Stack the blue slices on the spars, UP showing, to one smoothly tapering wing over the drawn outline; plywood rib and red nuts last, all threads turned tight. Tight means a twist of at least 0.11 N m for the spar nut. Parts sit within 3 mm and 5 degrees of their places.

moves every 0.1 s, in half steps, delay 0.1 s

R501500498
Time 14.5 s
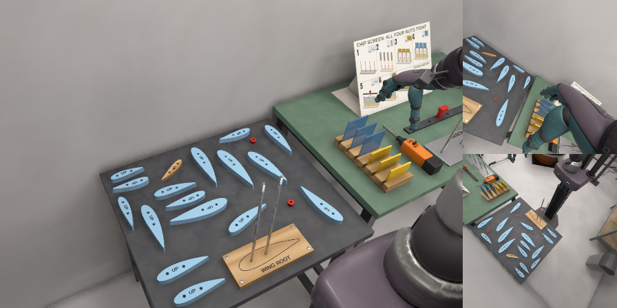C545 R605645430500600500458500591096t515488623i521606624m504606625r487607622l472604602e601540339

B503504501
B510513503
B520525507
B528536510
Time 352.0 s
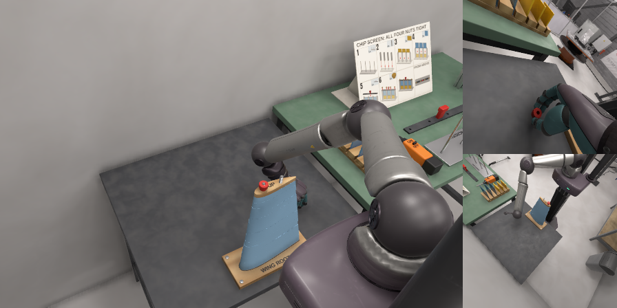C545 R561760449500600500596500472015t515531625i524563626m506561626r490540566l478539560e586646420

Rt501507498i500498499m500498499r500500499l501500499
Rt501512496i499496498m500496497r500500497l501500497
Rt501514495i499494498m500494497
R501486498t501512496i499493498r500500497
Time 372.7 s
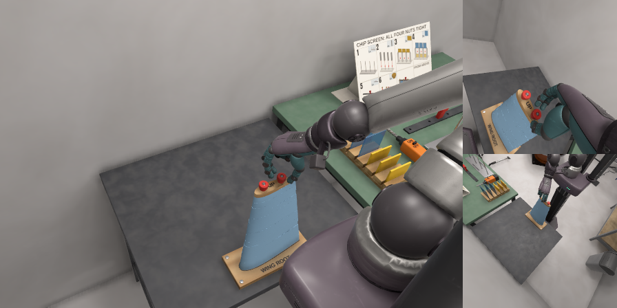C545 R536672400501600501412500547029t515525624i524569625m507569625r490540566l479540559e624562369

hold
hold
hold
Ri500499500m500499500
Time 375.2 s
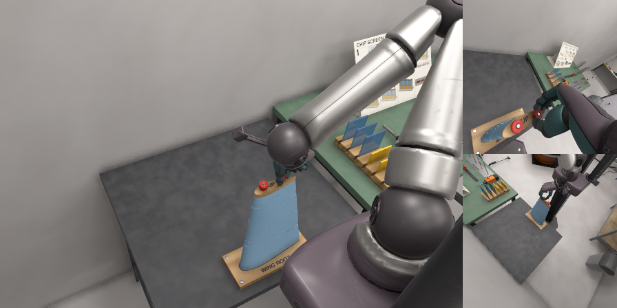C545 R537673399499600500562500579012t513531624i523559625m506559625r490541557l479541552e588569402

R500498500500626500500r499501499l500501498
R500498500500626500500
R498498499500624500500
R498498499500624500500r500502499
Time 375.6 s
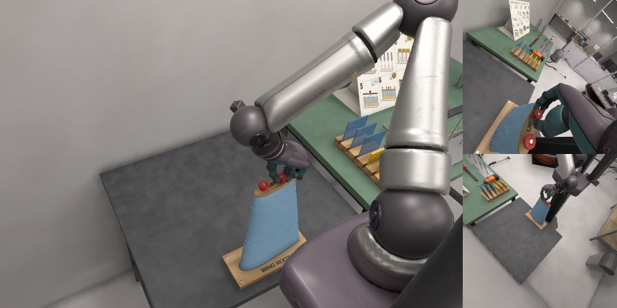C545 R537673399499600501596501527012t513532624i523559625m506559625r490541557l478542551e581572405

R500498500500624500500
R500498500500624500500
R500498500500624500500
R500498500499626502500
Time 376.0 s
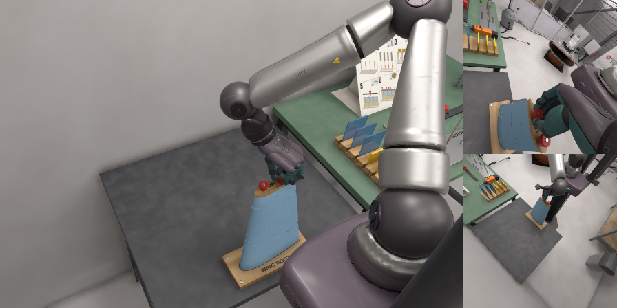C545 R536673399500600501591500458012t513532624i524559625m506559625r490543556l478542551e583573406

R500498500499626502500
R500498500499626502500
R500498500500624500500
R500498500500624500500
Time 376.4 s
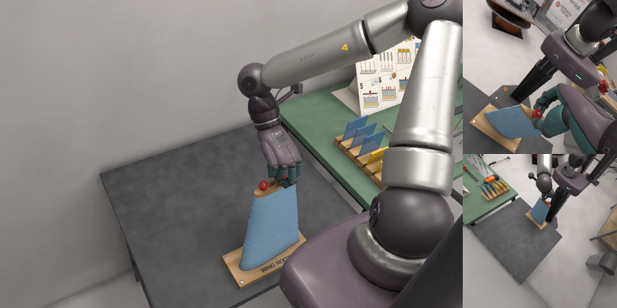C545 R536673399501600501540500408012t513532624i524559625m506559625r490543556l478542551e593572403

R502498501501624503500
R502498501501626503500
R502498501501626503500
R502498501500626500500
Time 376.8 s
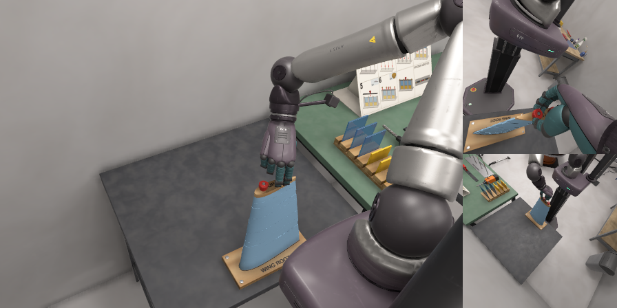C545 R536673399502600501462501408012t513532624i524559625m506559625r490543556l478542551e606569395

R502498501500626500500
R502498501500626500500
R500498500501624503500
R501498498501624503500
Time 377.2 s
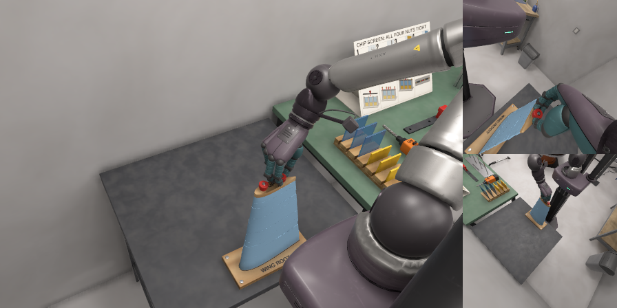C545 R536673399502600499415502448012t514532624i524560625m506559625r490543556l478542551e621568383

R501498498501624503500
R503498499502626501500
R501498498502626501500
R501498498502618501500
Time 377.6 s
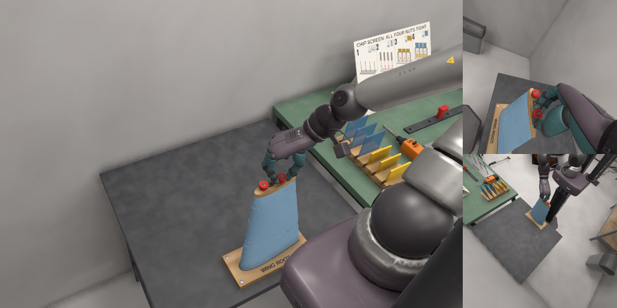C545 R536673399501600498403502526012t514532624i524560625m506559625r490543556l478542551e617556369

R501498498501588503500
R501498498501556503500
R501498498501528503500
hold
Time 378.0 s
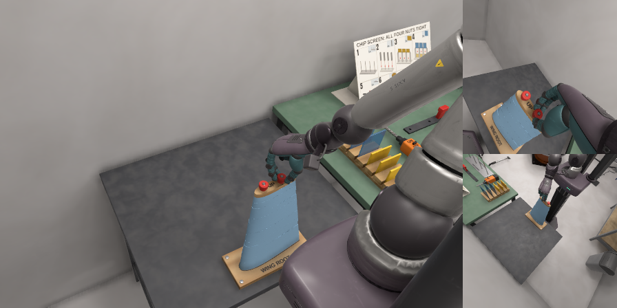C545 R536673399500600498421501561012t513532624i524559625m506559625r490543556l478542551e599545362

hold
Rt503513496i499493498m499493497
Rt503515495i499492497m499492496
Rt503513497i499493498m500494497
R500498500501498498500t501506499i499497499m500497499
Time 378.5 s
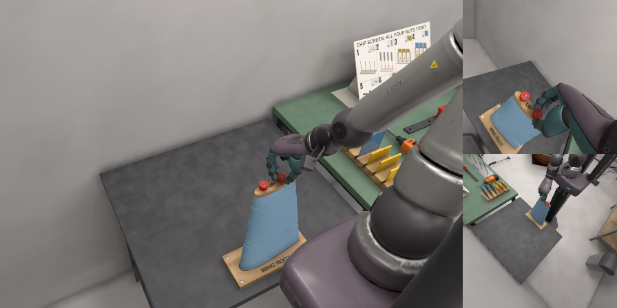C545 R536673399500600499423500564013t513531624i524559625m506559625r490543556l478542551e598545362

R501498498503496499500t500500499i499500500m501500500
R501498498503474499500t500498500i500503500m500502500
R501500498503442499500t500496500i500505500m500504500
R503498499500412500500t501493500i500509500m500510500r500498502l500499502
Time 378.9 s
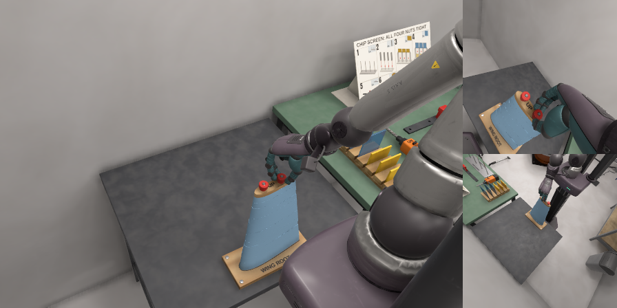C545 R536673399501600500415501553019t513528624i524562625m506562626r490543556l478542551e604548364

R505498504500394500500t502493500m500510499r500499504l500499503e691654571
R506496506501386503500t502497500m500506500r500498507l501498506
R503496505499380502500t501500500m500501500l500499503
R499498502500372500500r500500504
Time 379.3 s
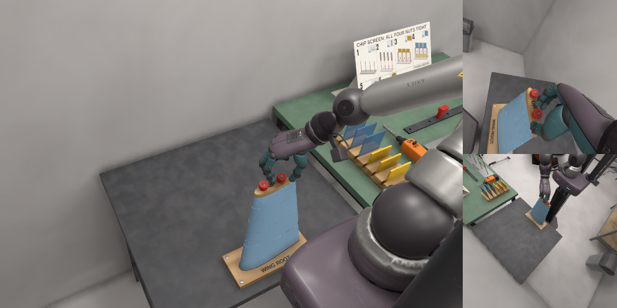C545 R537672400500600500402500483031t515523624i524569626m506570625r490541563l478540556e633575377

R497500501498366499500r500500502l500500502
R496500501498362499500r500500502
R496500499498362499500r500500502
R496500499499362497500r500500502l500500502
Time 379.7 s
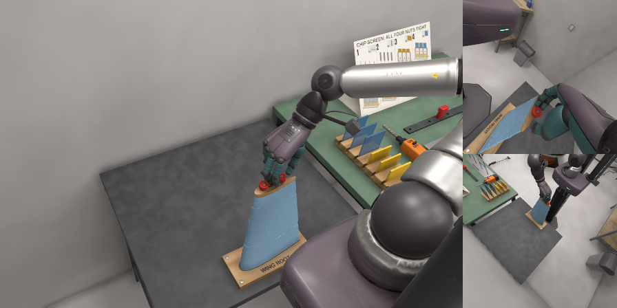C545 R537673400500600501443500418030t515524624i524570626m506569625r490541565l478540557e631595396

R497500497499362497500r500499501
R497498497499360497500
R497498497499360497500
R497498495499362497500l501499501
